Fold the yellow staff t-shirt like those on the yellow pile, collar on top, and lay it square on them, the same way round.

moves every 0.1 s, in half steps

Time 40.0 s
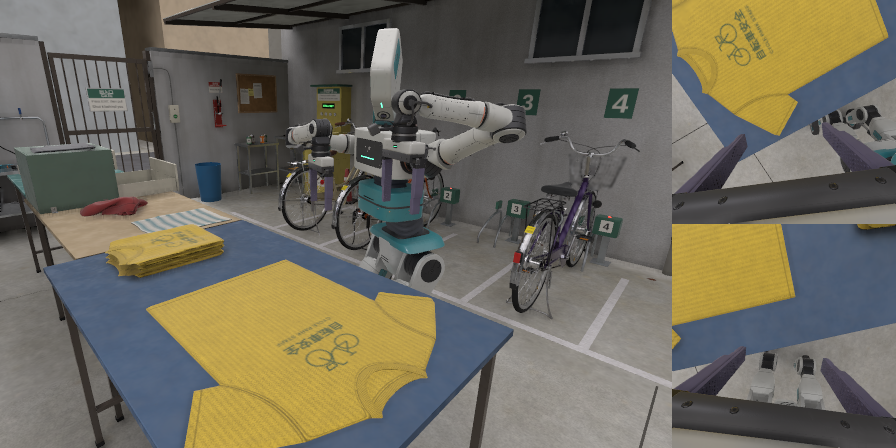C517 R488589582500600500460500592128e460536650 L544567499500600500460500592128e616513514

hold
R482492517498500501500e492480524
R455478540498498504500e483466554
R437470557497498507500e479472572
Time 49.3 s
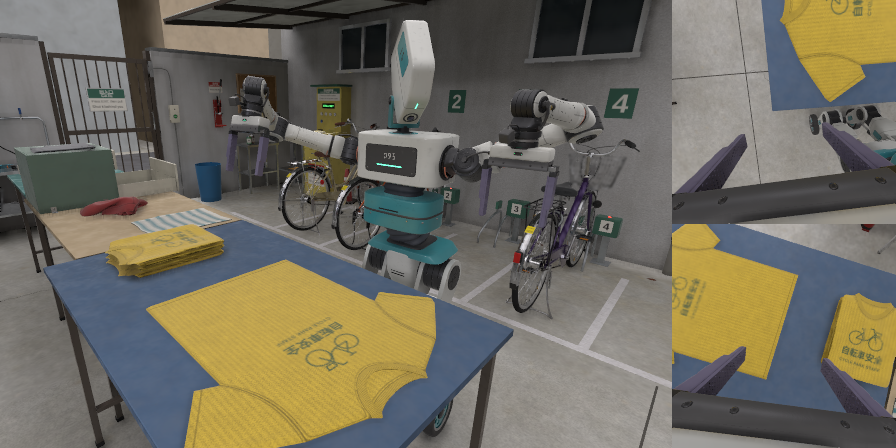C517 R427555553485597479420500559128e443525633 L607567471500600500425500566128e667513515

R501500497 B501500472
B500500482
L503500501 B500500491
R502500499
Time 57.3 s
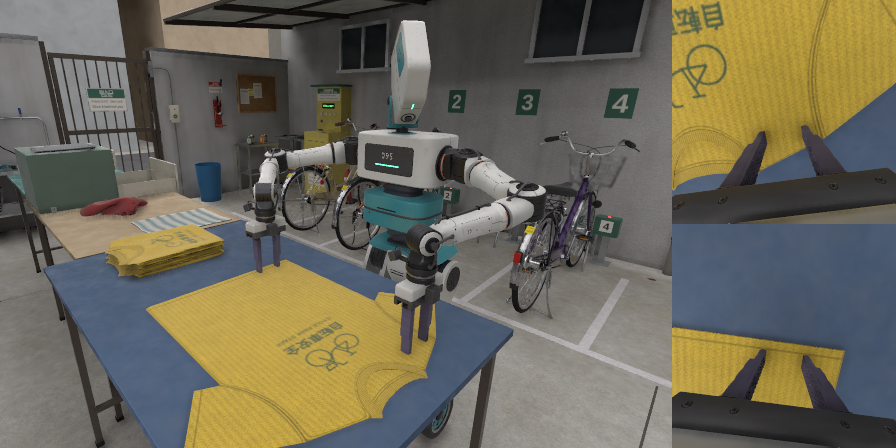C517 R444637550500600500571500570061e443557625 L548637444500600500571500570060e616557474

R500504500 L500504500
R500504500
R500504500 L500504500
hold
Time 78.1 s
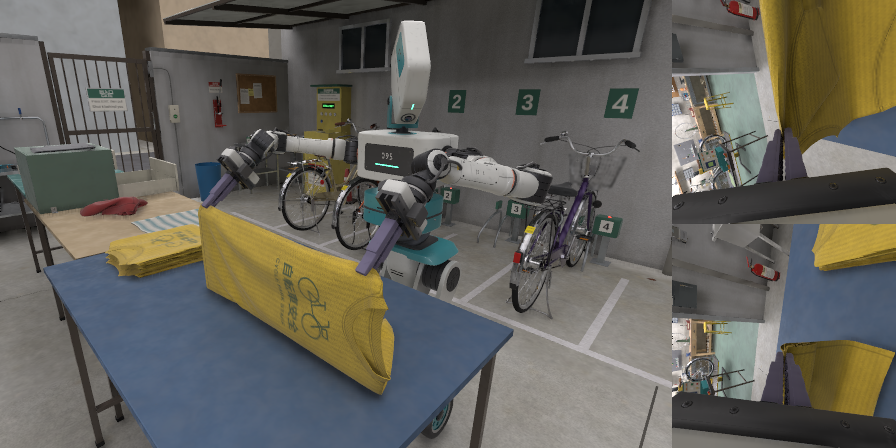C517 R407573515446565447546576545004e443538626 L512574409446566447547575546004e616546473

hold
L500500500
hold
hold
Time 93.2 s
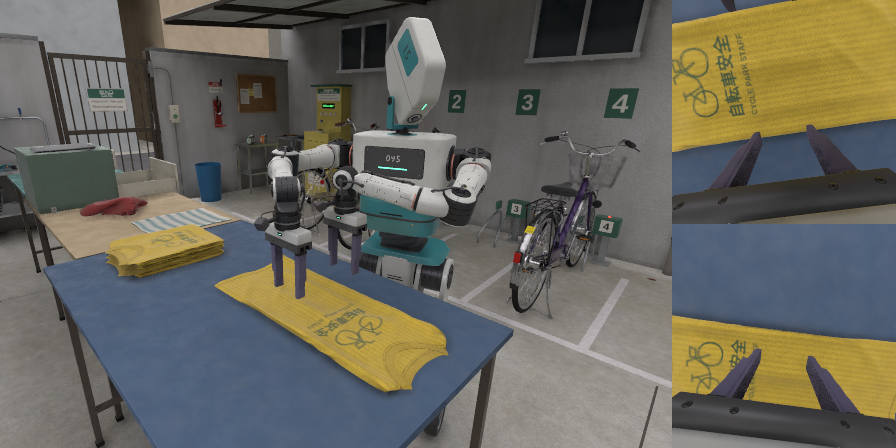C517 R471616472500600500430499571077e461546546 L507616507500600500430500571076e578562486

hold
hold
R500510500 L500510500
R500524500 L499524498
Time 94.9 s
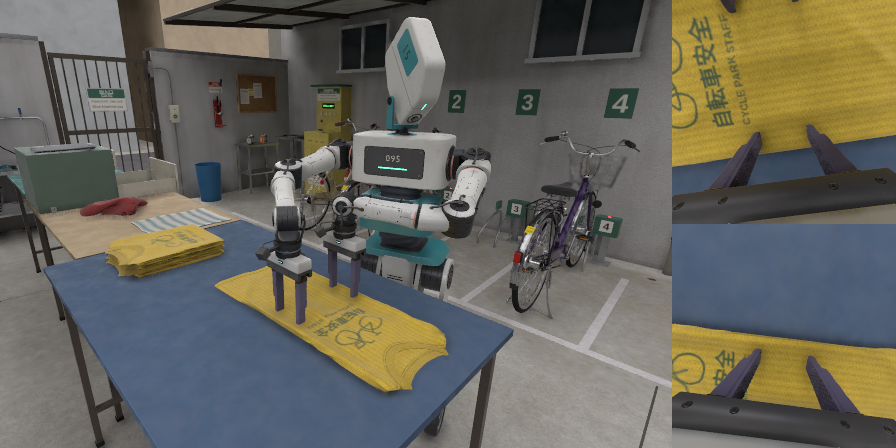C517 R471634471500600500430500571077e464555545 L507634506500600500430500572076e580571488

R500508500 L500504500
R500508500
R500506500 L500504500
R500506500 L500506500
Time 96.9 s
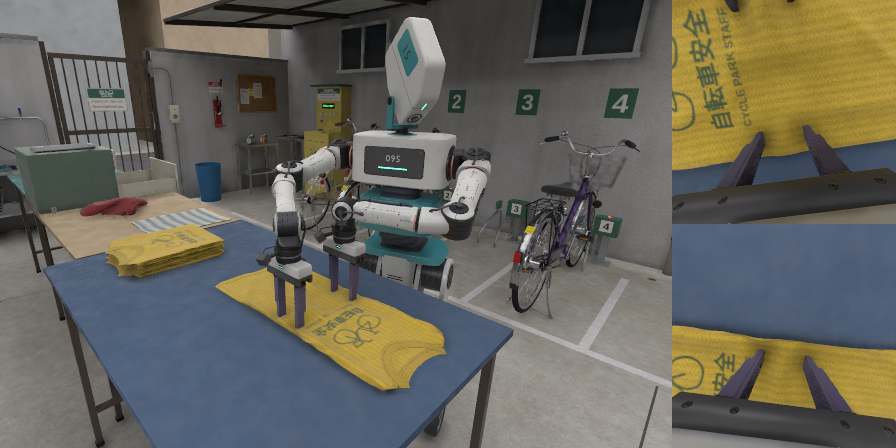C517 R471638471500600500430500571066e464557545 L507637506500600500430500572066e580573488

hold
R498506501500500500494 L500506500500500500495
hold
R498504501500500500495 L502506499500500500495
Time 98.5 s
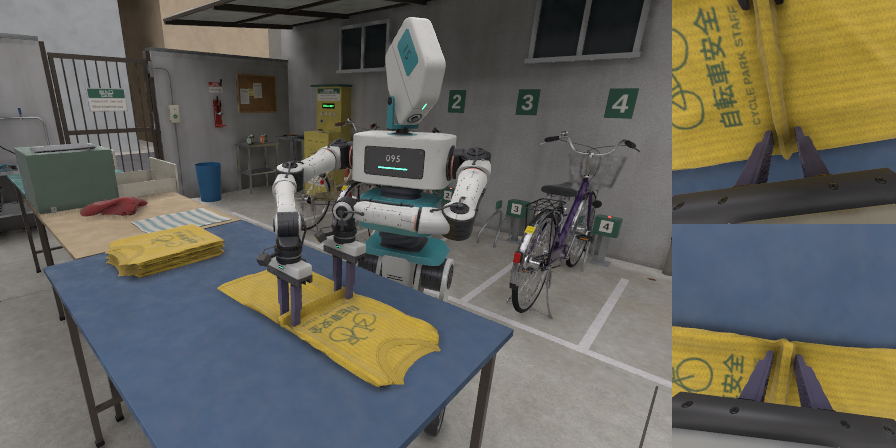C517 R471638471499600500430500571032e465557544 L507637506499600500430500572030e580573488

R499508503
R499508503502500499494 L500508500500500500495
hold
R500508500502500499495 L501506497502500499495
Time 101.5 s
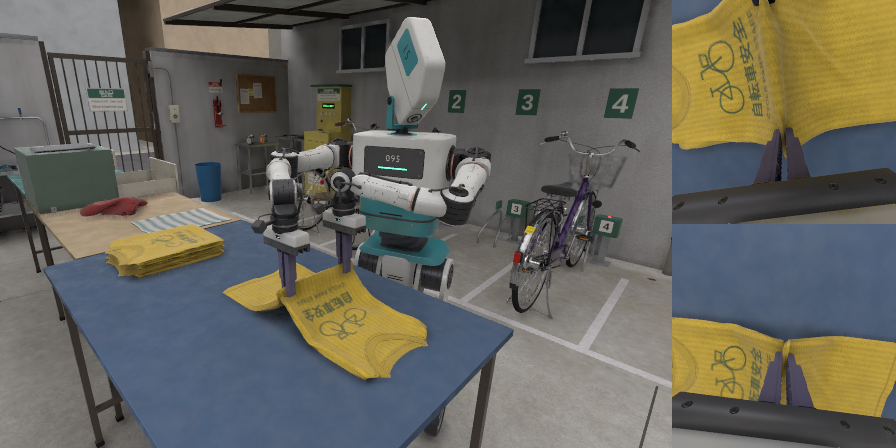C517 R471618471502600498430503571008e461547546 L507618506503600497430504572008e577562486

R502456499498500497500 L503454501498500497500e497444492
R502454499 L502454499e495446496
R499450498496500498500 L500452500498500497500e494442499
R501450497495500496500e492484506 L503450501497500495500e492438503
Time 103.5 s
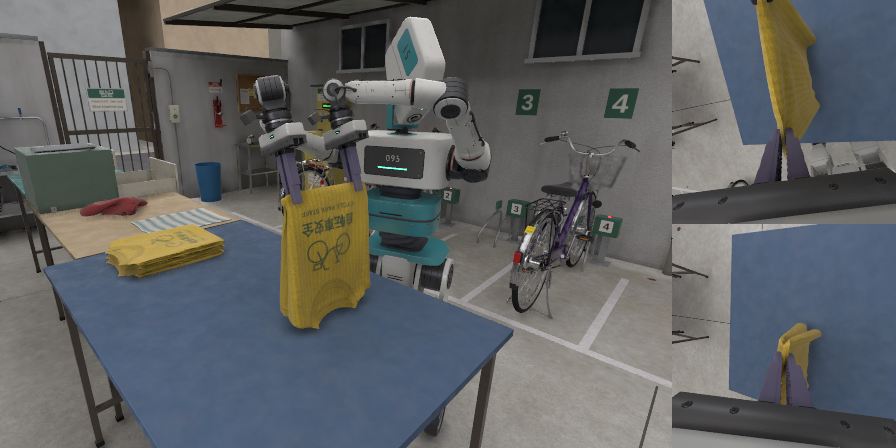C517 R477556469522594476437533571008e457522554 L515555504523594475438534570008e574497508

R504450499490508492500 L515450490490508492500e506466537
R502454499490510492500 L513452487490510492500e507466539
R502456499490514492500 L514456481489512491500e509470535
R498460501489518491500 L517460474489518491500e514476524
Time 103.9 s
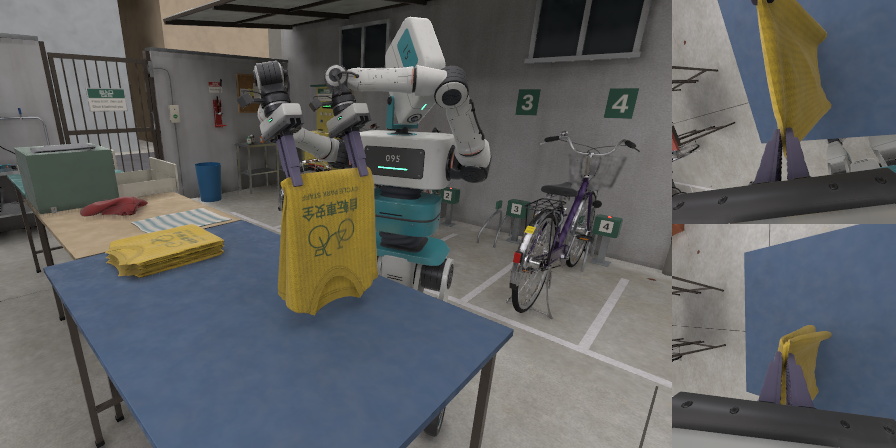C517 R478546469525591466446542573008e455519558 L519545500526590466446543573008e576490516

R495462503487524492500 L519462468487524492500e525476519
R492464506487528492500 L520464462487528492500e531472518
R493466507487530492500 L519466461487530492500e536476510
R492470510486532493500 L515470458486532493500e539484498
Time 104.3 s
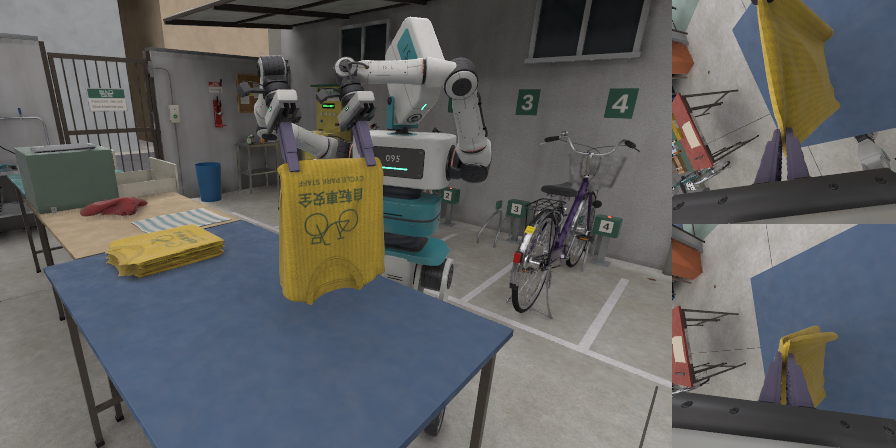C517 R476538471521585452466552578008e448518566 L523538492522585452466553578007e582484519

R492476510487532494500 L514474457487532494500e542488491
R494480509488528496500 L511480459488530496500e541490489
R496482508488526496500 L509484463488528496500
R496486508488526496500 L504486463488526496500
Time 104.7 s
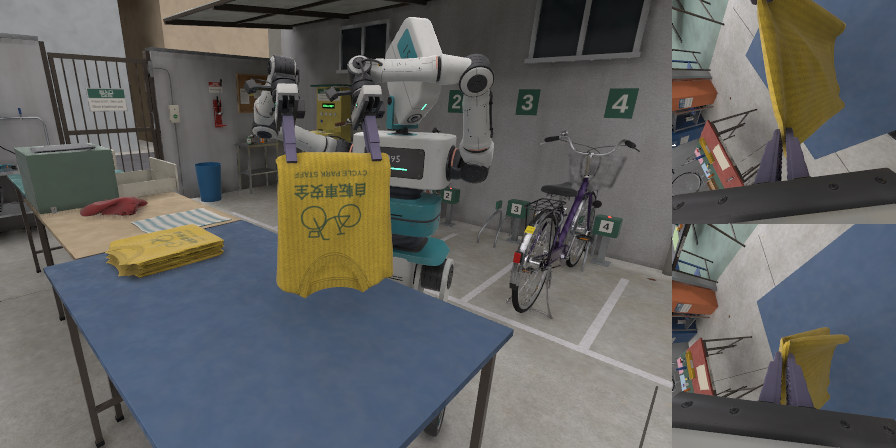C517 R475534473512579440484561578008e444517573 L525533483512579440485561578007e591482517

R496488508489526498500 L502488463489526498500
R494488506490526499500 L502490463490526499500
R496490505490524499500 L500490464490524499500
R496492508492522498500 L498492465490522499500
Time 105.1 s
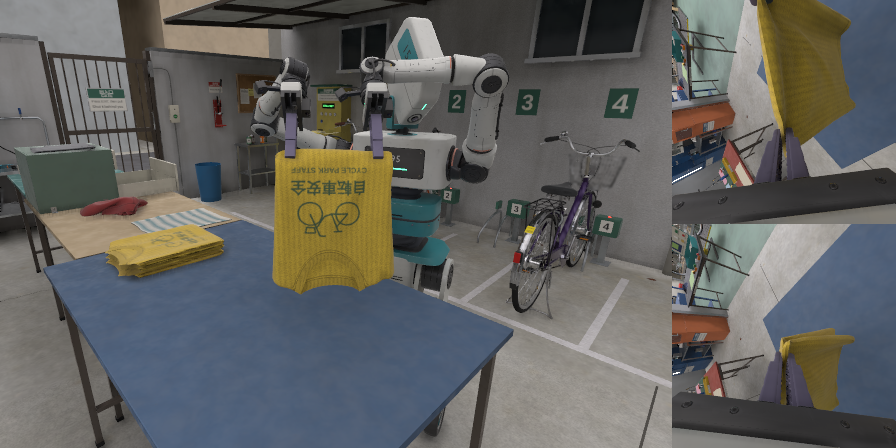C517 R474532474500574433499567574007e442516578 L525531475500574433500567574007e599482513

R496492508493522500500 L495494467490522499500
R497492507493522500500 L493494468491522501500
R499494506493520500500 L494494470493520500500
R496496505492518503500 L494494473493518500500
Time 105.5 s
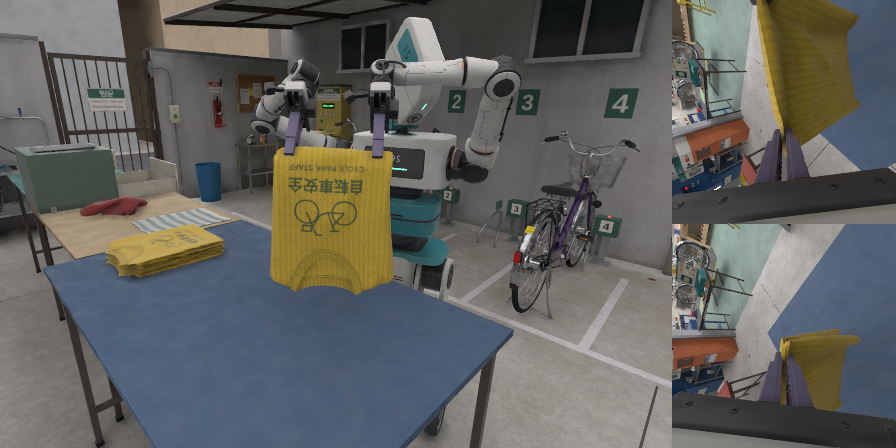C517 R473530475490571430510570570007e442514580 L524530468491571430510571570007e605484509

R496496505492518503500 L493496476494518502500
R501498504494516502500 L494498477494516502500
R502498503496514501500 L496500479494514502500
L497500488
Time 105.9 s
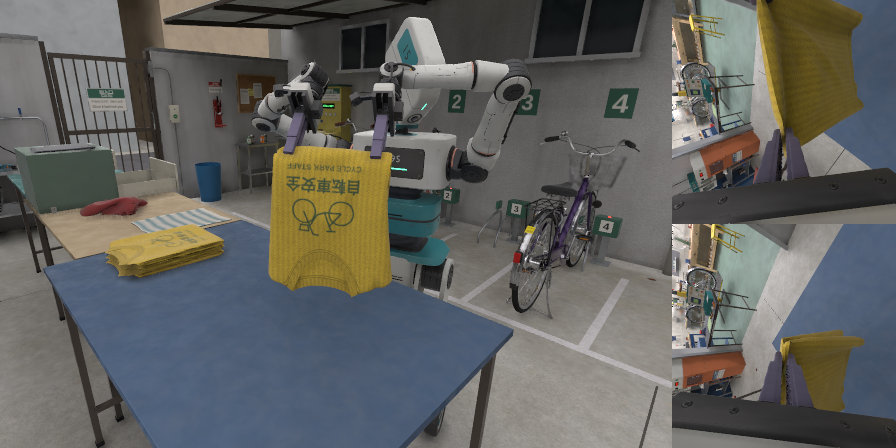C517 R473530476480567429517574565007e443512580 L522530463480567428518574565007e610486506

hold
R498500501 L498498501
hold
hold
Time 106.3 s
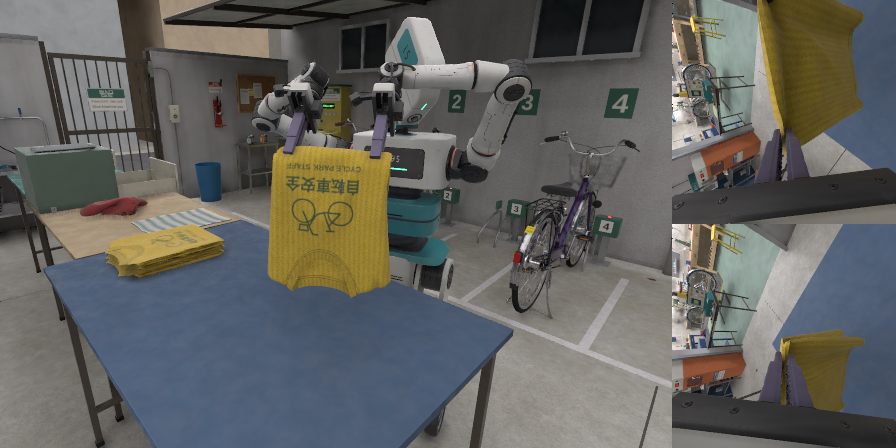C517 R473530476480567429517574565007e443512580 L522529463480567428518574565007e610486505

hold
hold
hold
hold
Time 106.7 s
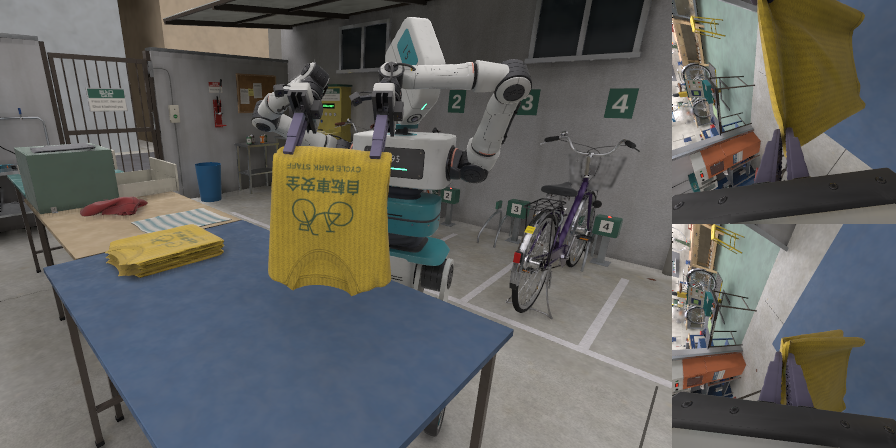C517 R473530476480567429517574565007e443512580 L522529463480567428518574565007e610486505

hold
hold
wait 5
B499500504
B497500512
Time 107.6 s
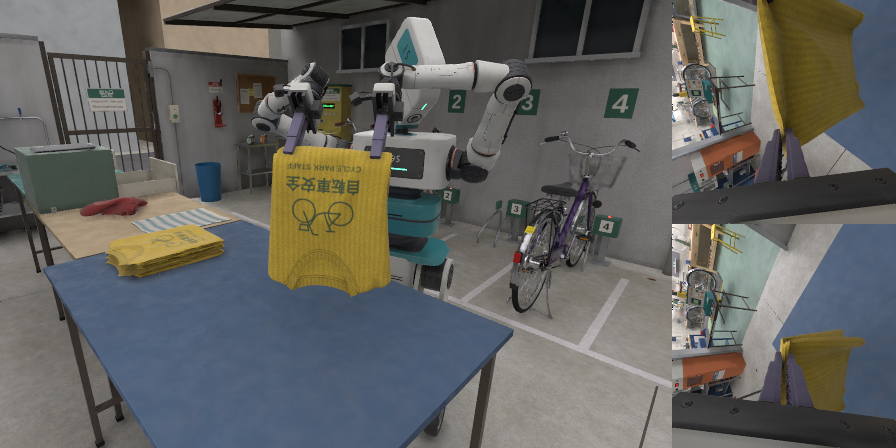C517 R473530476480567429517574565007e443512579 L523529463481567428517574565007e611486506

B495500521
B494500529
R502498499 L503500501 B492500536
B490499544
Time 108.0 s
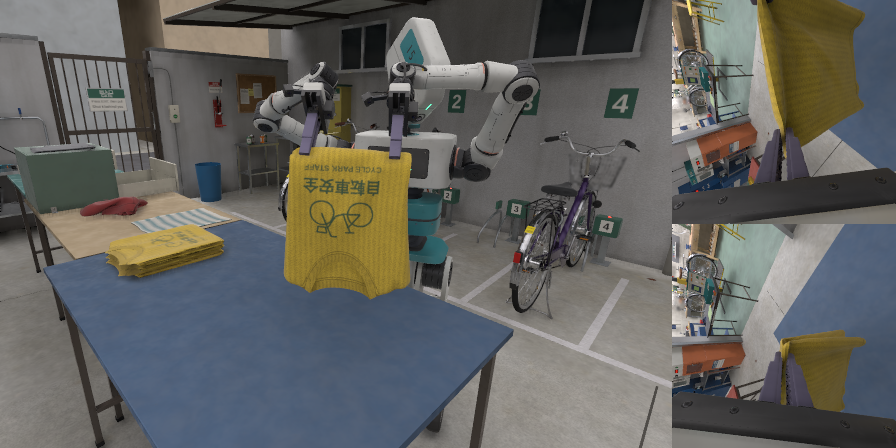C517 R485530471487567427512574566007e446512571 L535530462487567427512574566007e619486512

L503498501 B489499551
B488499558
R502500499 B486500563
L503500501 B485499568
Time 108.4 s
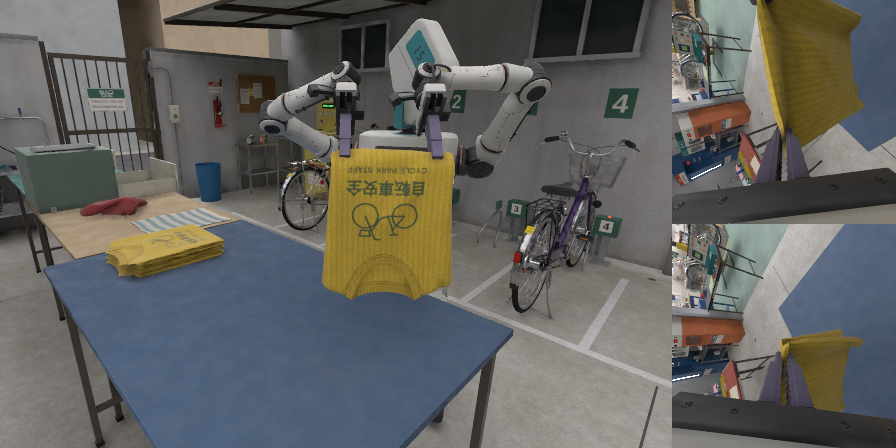C517 R509530464499568426500574568007e454512556 L560529464500567426500574567007e635486528

B484499572
B483499576
B483499578
R501498502 B483498580
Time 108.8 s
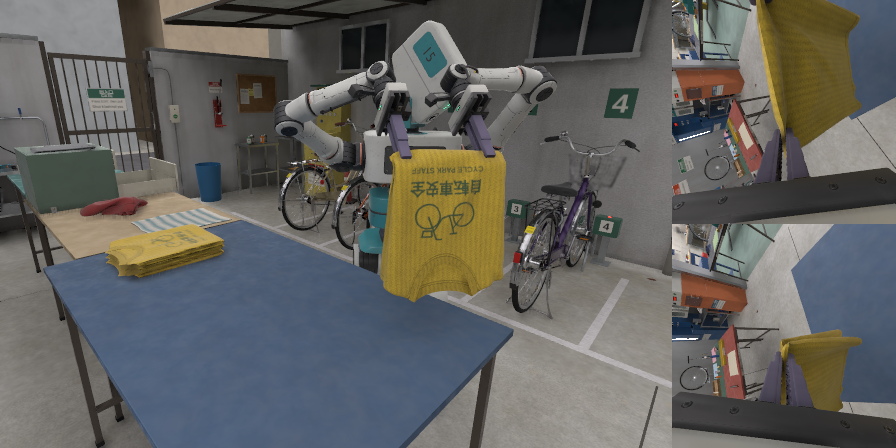C517 R543530462516568428485574566007e468512538 L593529474517567428485574565007e651486553

B482498581
B482499581
B483499580
L502500499500498500500 B483499578
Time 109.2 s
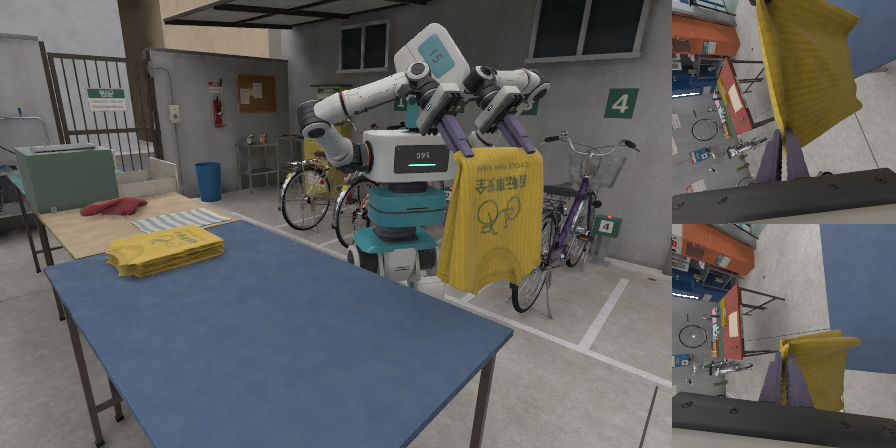C517 R579529468533567434469574560007e488511524 L625529492534567434470574560007e661486583

L500500500 B483499575
B484499572
L498498501 B486499568
B487499562
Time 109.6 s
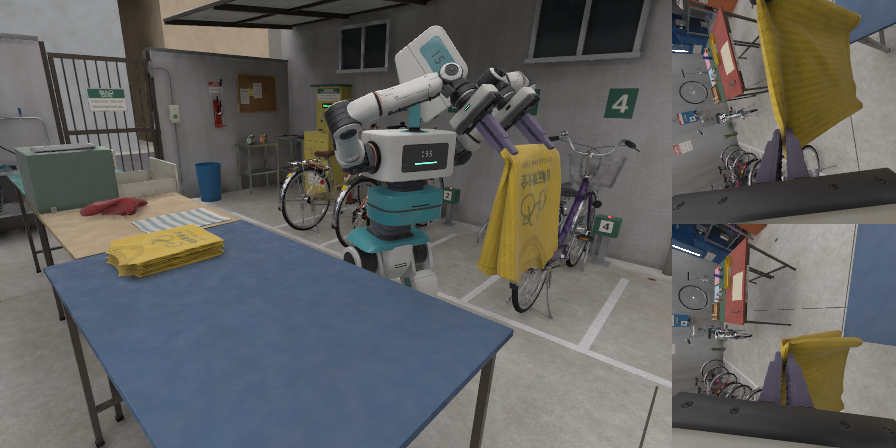C517 R609529481547567443456574551007e508511515 L648529515548567443457574551007e663486611

B488499556
B489499550
B490500543
R497500499 L499500498 B492500535
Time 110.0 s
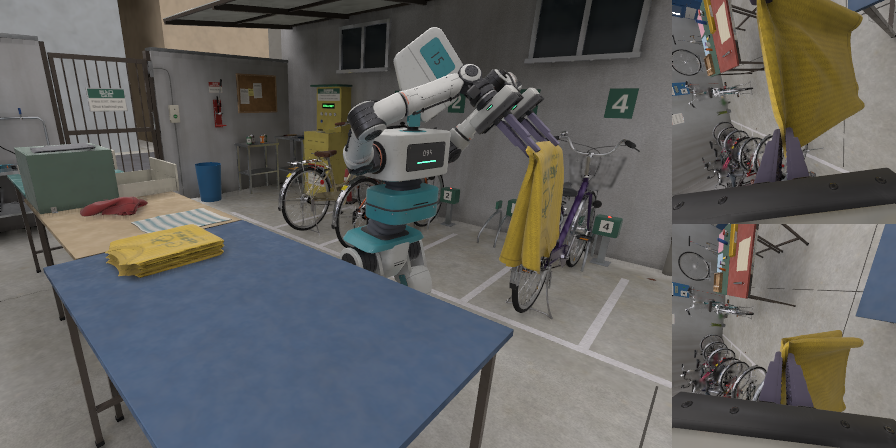C517 R627529493555567451449574545007e522511511 L660529531556567451450574544007e661486631

B494500527
B496500520
R499500498 L499500498500500500500 B498500511
R499500498 L499500498 B498500504
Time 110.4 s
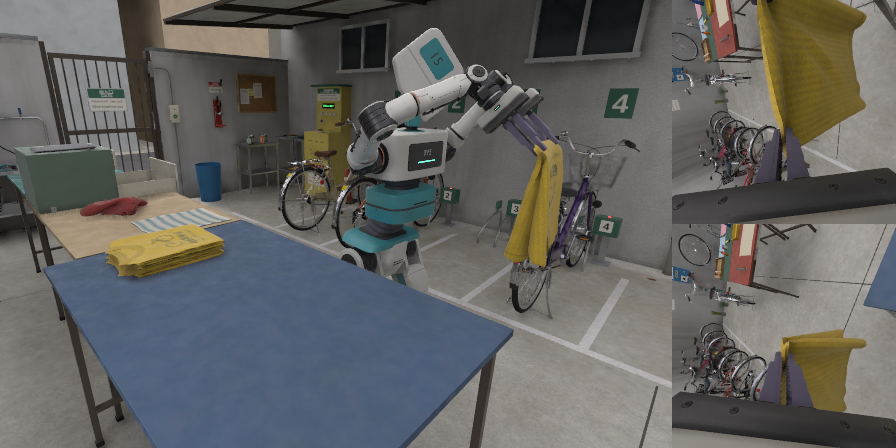C517 R635530500559567455446574540007e528512510 L666529541559567455447574540007e659486639

B492500500
B482500499
B471500499
B462500500
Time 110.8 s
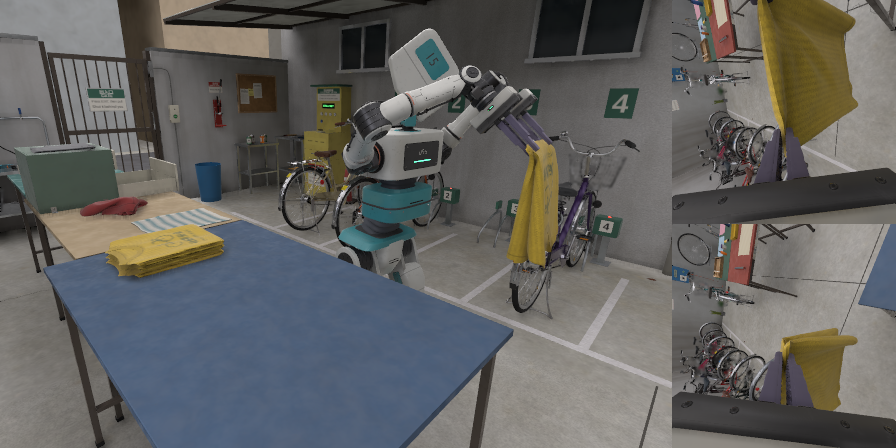C517 R630530505559568455446574541007e523512516 L661530546559567456447574541007e654486644

B453500500
B446500500
B441500500
B437500500
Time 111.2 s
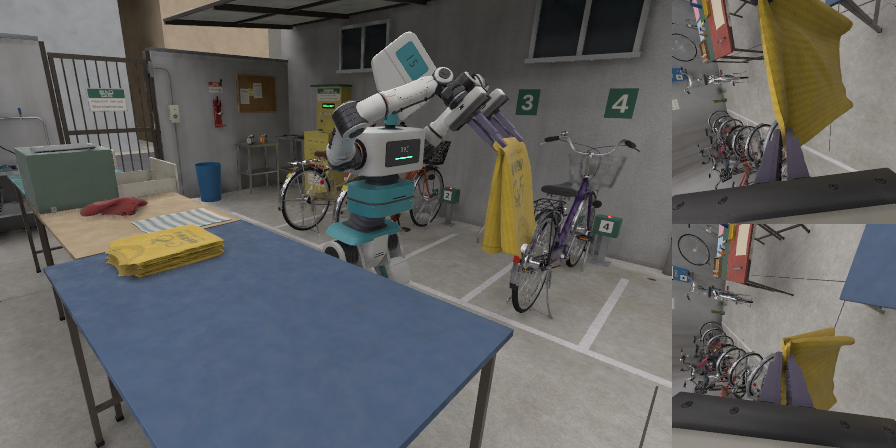C517 R615530523559567455446574541007e508512533 L646530564559567455447574541007e639486661

B434500500
B433500500
B435500499
B438500499
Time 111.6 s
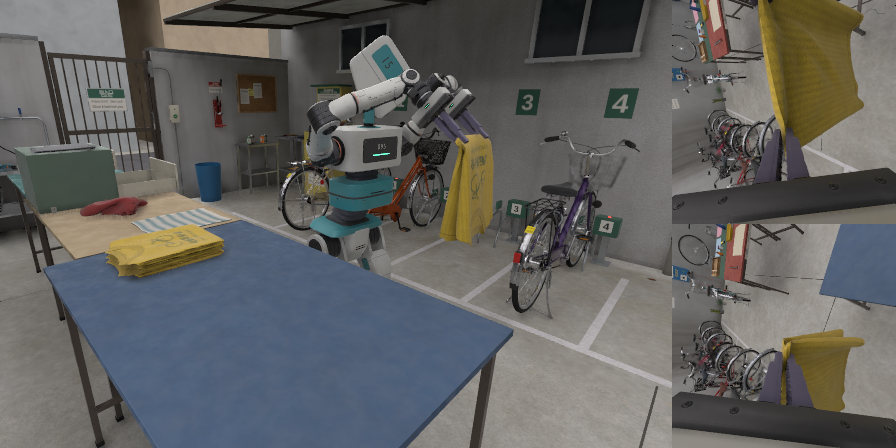C517 R596529545559567455446574540007e489512556 L627529586559567455447574540007e620486683

B442500500
B448500500
B456500500
B464500500
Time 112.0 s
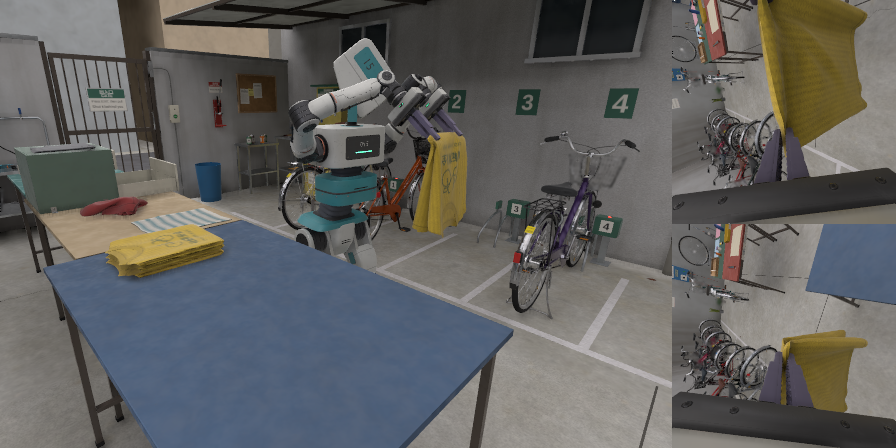C517 R582529561559567455446574540007e474512574 L613529602559567455447574540007e605486701

B473500500
B483500500
B494500499
B500500496
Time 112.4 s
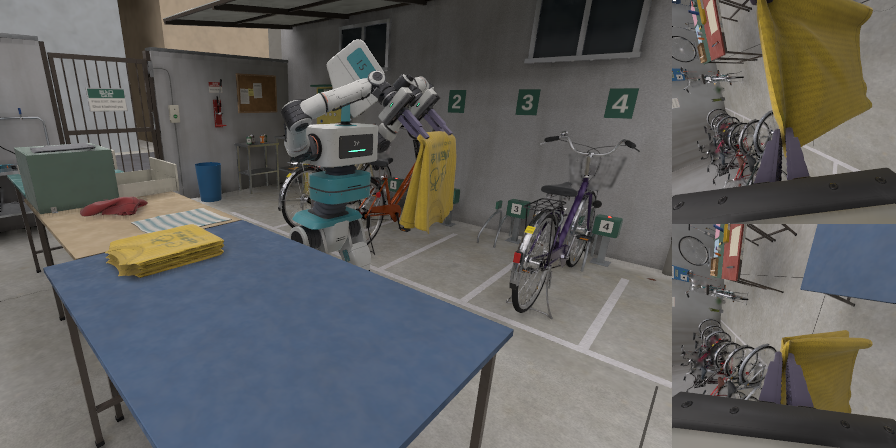C517 R575529569559567455446574540007e468512580 L606529610559567455447574540007e599486707

B501500491
B500500485
B499500478
R497498499 B499500472
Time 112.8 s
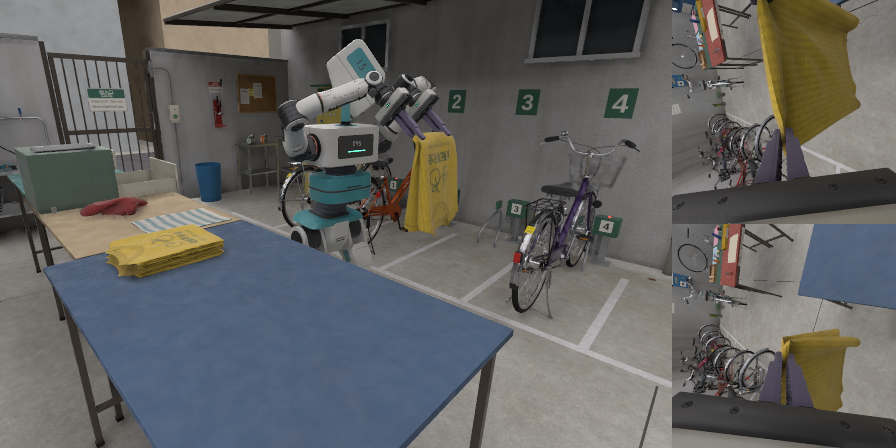C517 R570530566557567452448574543007e463512581 L602529605557567453449574543007e600486703

L499500498 B500500466
B500500460
B500500455
B500500450
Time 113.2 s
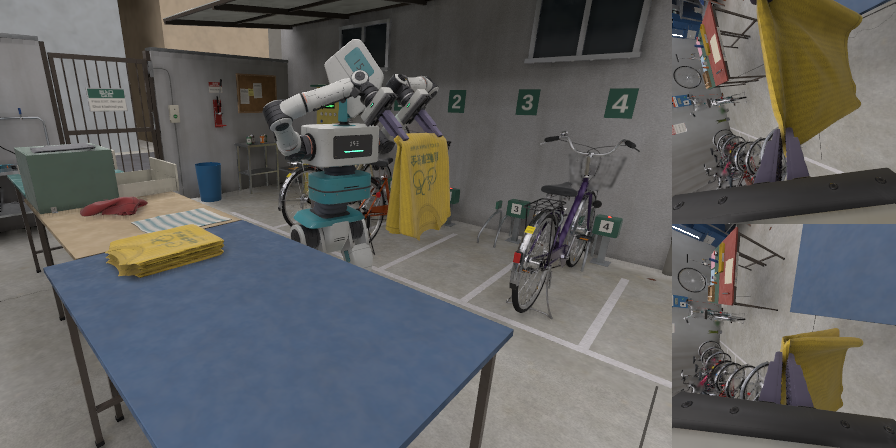C517 R553530558550567446454574549007e449512587 L590529593551567446454574549007e600486691

R497500499 B500500445
L499500498500502500500 B500500440
B500500435
R500498500500502500500 B500500431
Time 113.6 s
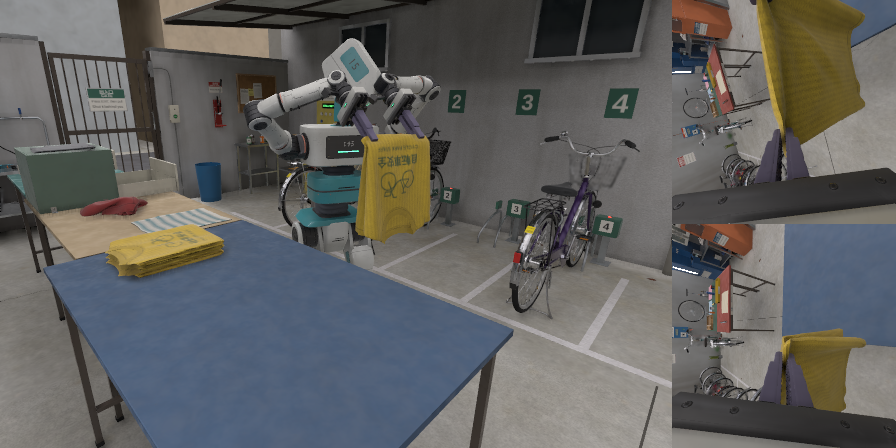C517 R527530551540567438463574556007e430512598 L570530579540567438464574557007e597487673

B500500428
R498500501 B500500426
R498500501 B500500423
L498498501 B500500420
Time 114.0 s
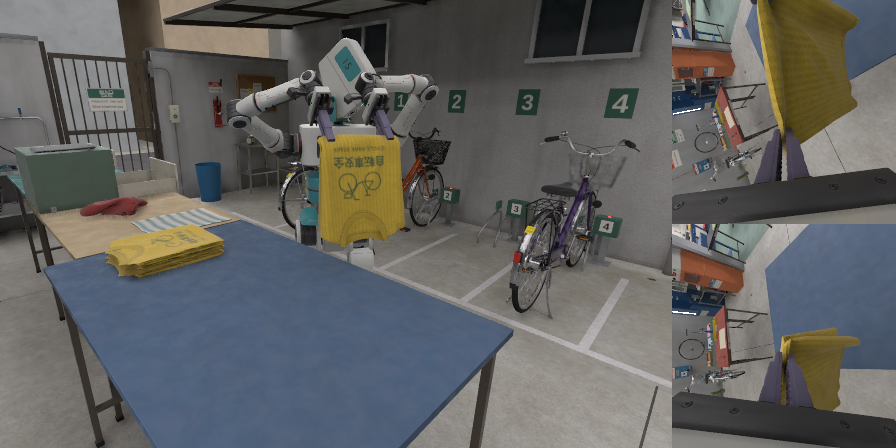C517 R492530549524567430478574564007e409512617 L541530566525567430478574563007e589487652

B500500419
B500500418
B500500417
B500500416
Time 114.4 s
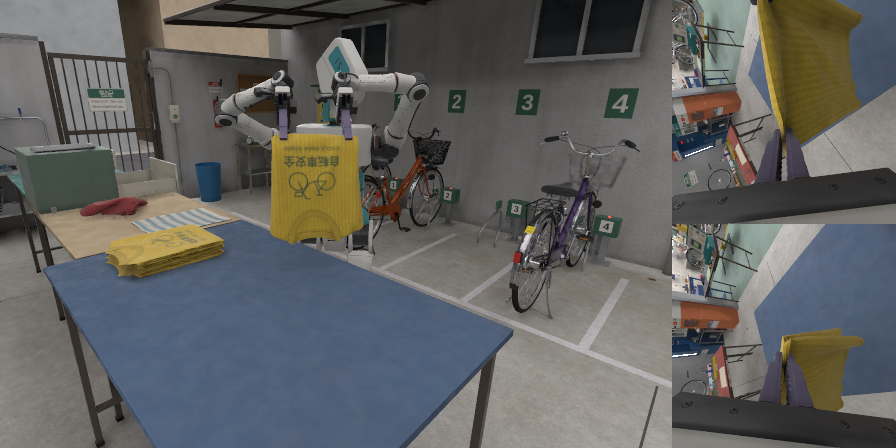C517 R455530556506567426494574567007e392512643 L506529561506567426495574567007e574486631

B500500417
B500500418
B500500419
B500500420
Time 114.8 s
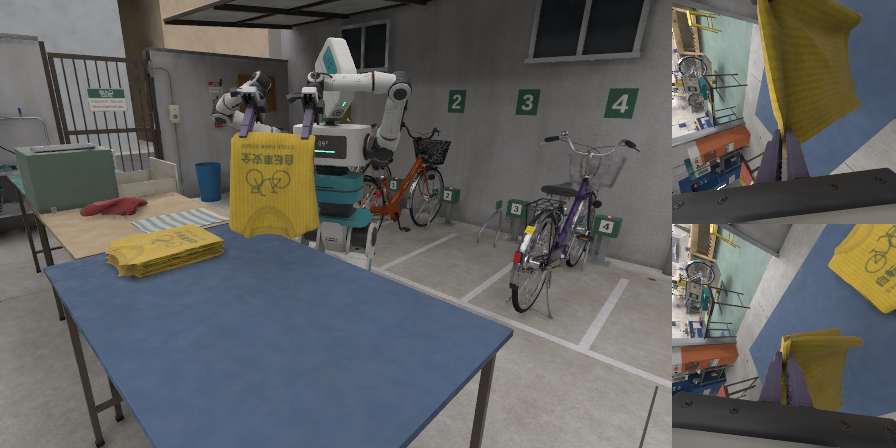C517 R421530572487567427511574566007e382512672 L472529564487567427512574566007e555486615

B500500423
B500500426
B500500429
B500500432
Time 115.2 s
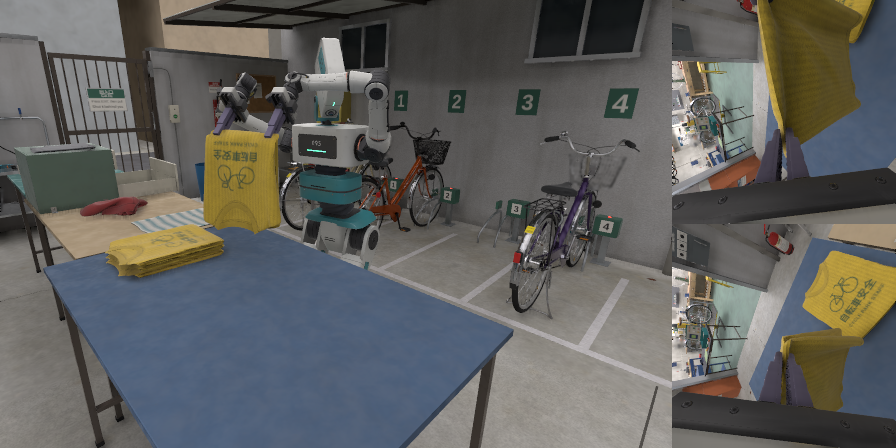C517 R397530591472567431525574563007e379512700 L445529573473567431525574562007e535486604

B500500436
B500500441
L502500499 B500500446
B500500450
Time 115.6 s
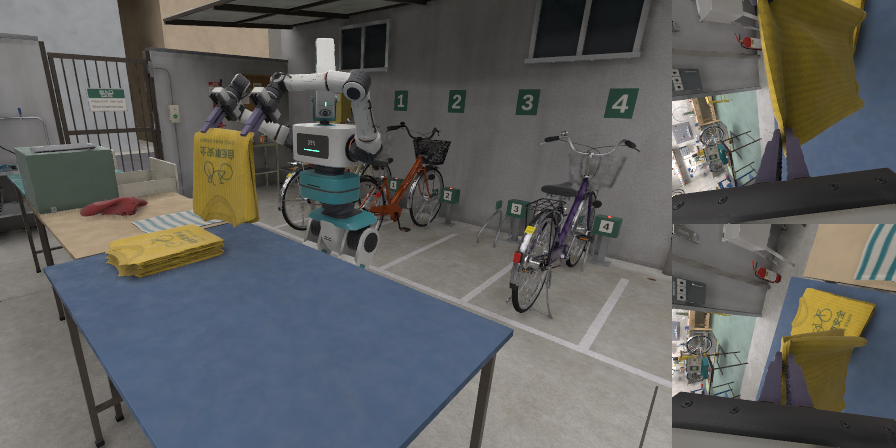C517 R377530616458567439537574556007e382512723 L420529587459567438537574556007e517486600

R502500499 L502500499 B500500455
B500500461
B500500467
B500500473
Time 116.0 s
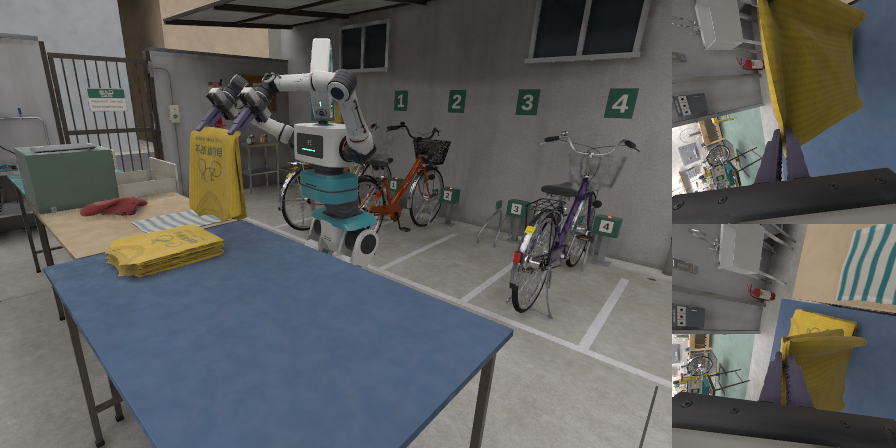C517 R368530631451567444544574551007e386512737 L407529598451567444544574551007e505487598

L502500499 B500500479
B500500486
R501498497 B500500492
L502500499 B502500497
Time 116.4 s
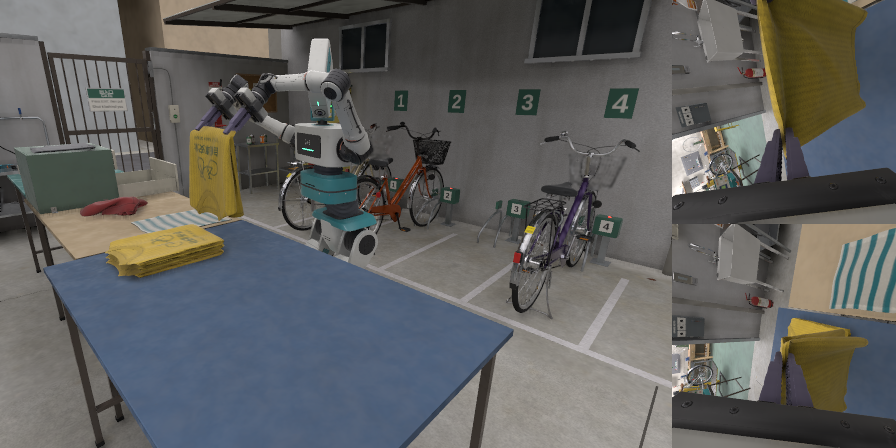C517 R365530638449567447546574549007e388512743 L402529603449567446546574548007e500487598

B512500500
B528500501
R495504496 L495502496 B542500500
B551500499
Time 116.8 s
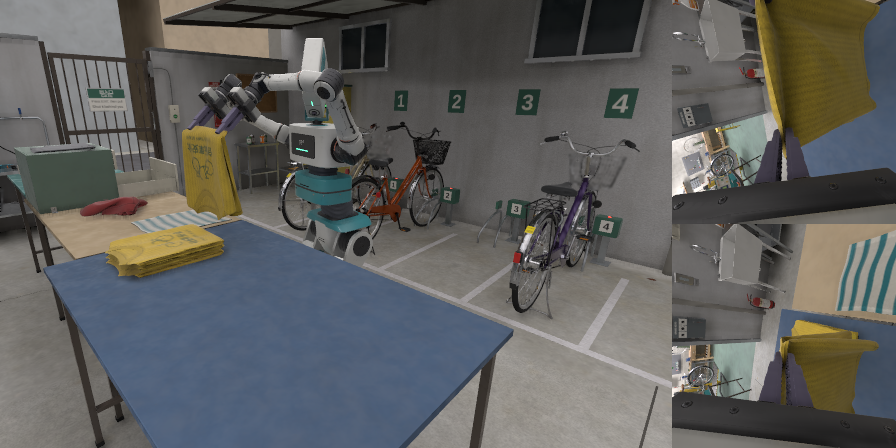C517 R357529632448567447546574549007e379511736 L394529597448567446546574548007e492487592

B555500500
B553500500
B545500500
B532500500
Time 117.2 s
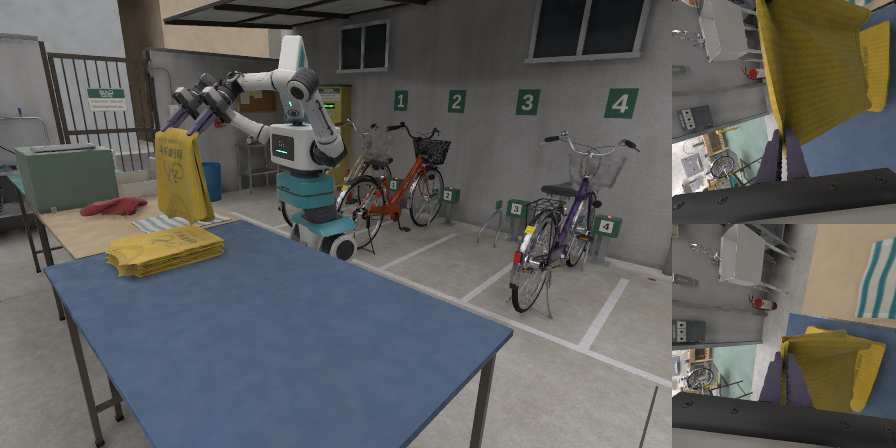C517 R337530618449568447547574549007e360511723 L374530583449567447547574549007e473487579

B516500500
hold
hold
hold
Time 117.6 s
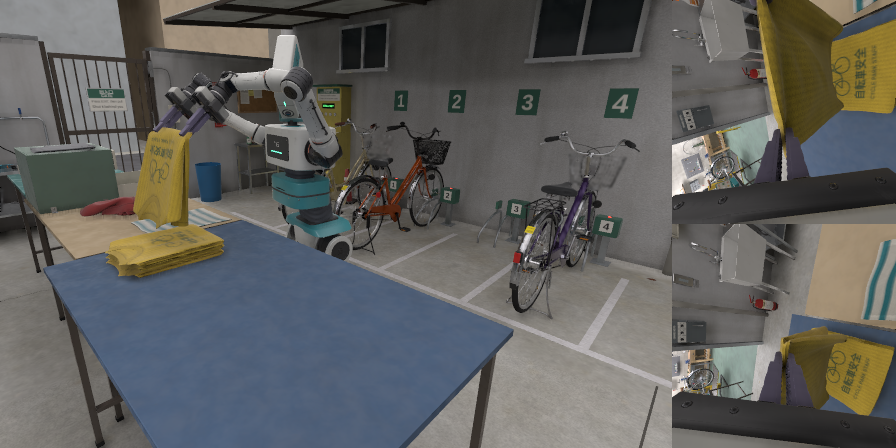C517 R334529616448567447546574549007e357511721 L372529581449567446546574548007e469487577

hold
hold
hold
hold
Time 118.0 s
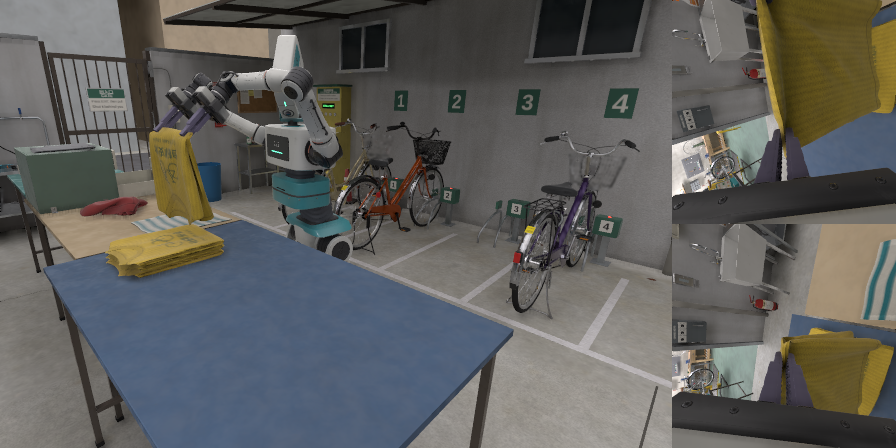C517 R334530617448567447546574549007e357511721 L372529581449567446546574548007e470487577

hold
hold
hold
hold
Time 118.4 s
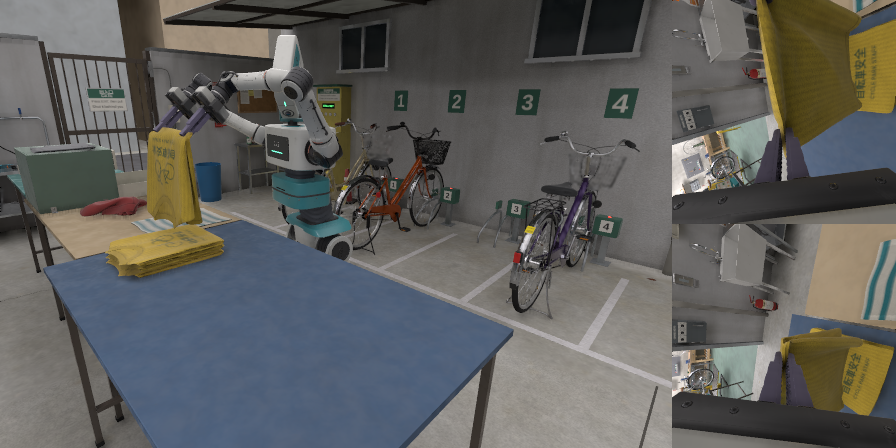C517 R334530616448567447547574549007e357511721 L372529581449567446546574548007e469487577

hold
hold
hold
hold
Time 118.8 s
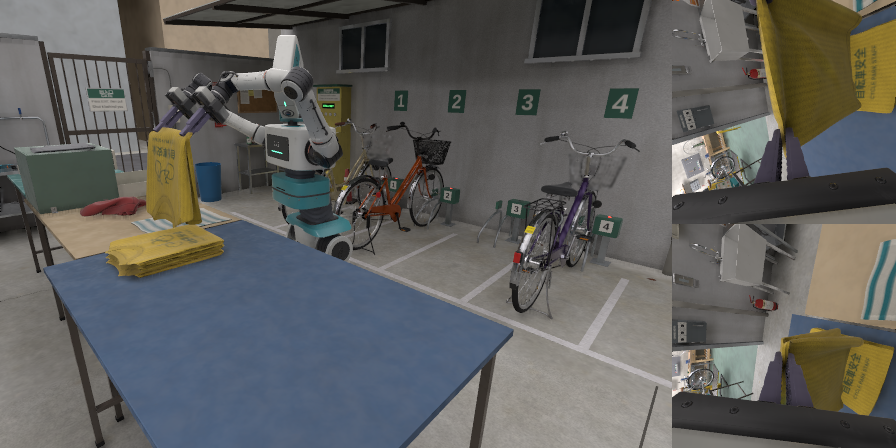C517 R334530616448567447547574549007e357511721 L372529581449567446546574548007e469487577

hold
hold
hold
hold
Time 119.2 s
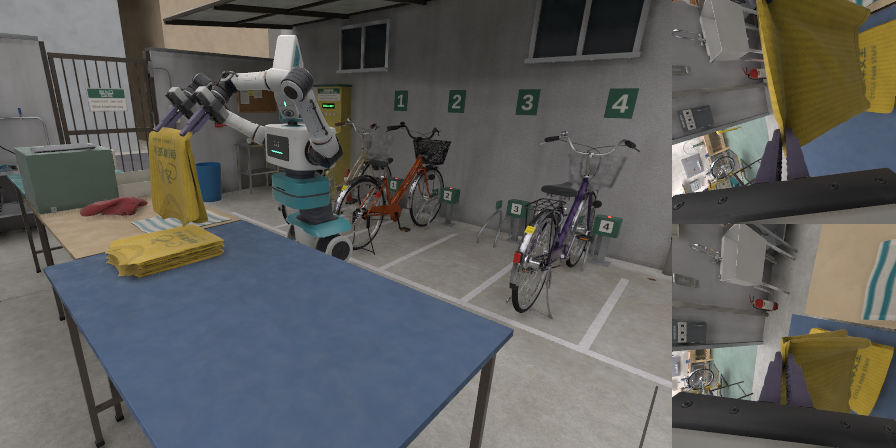C517 R334530616448567447547574549007e357511721 L372529581449567446546574548007e469487577

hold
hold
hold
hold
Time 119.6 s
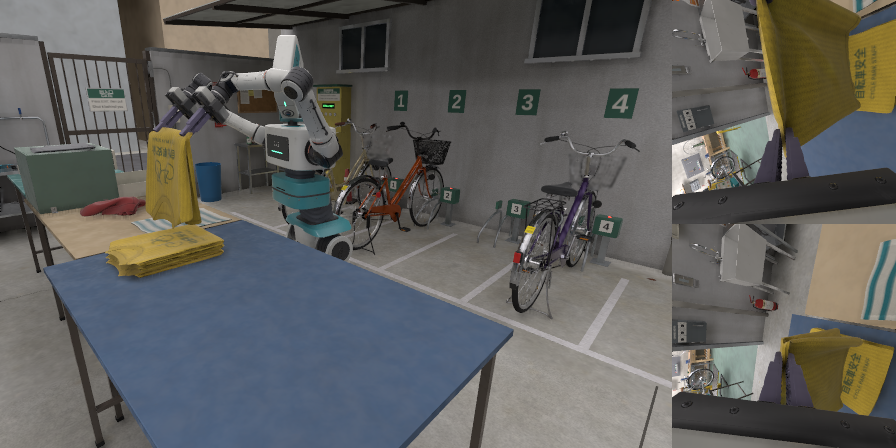C517 R334530616448567447547574549007e357511721 L372529581449567446546574548007e469487577

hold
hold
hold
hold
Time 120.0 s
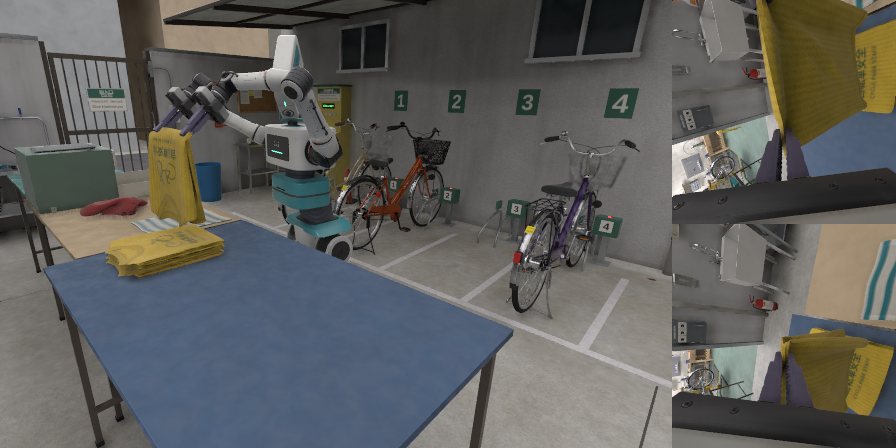C517 R334530616448567447547574549007e357511721 L372529581449567446546574548007e469487577

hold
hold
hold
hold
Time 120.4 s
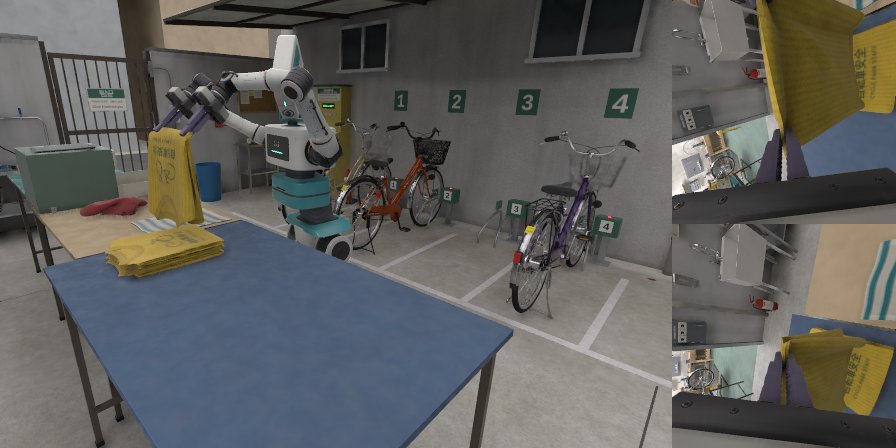C517 R334530616448567447547574549007e357511721 L372529581449567446546574548007e469487577

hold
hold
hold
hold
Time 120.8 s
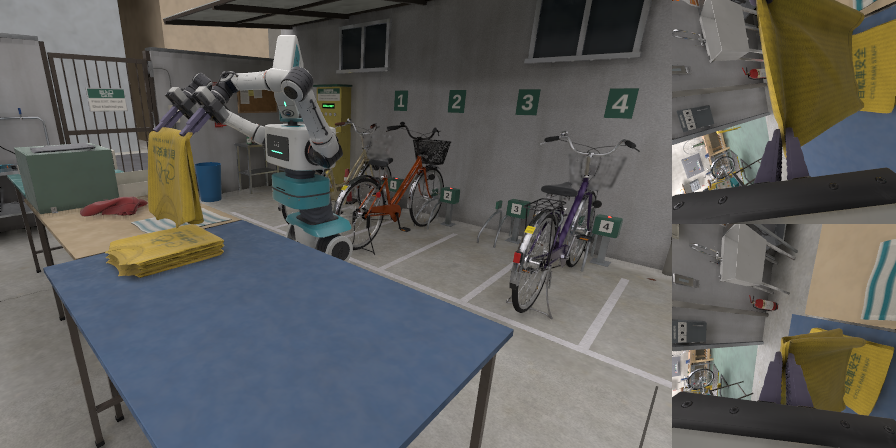C517 R334530616448567447547574549007e357511721 L372529581449567446546574548007e469487577

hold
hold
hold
R499500498 L499500498
R497498495498498501500 L497500495498498501500
